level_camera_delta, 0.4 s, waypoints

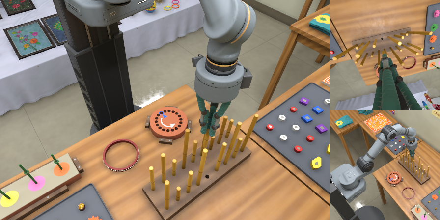R 113 524 390, 0 100 -7, -39 -6 -92, 11. Base. Camera 752, 0 75 66, 100 1 0

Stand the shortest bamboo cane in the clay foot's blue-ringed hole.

R471499567495501501497 B500499500
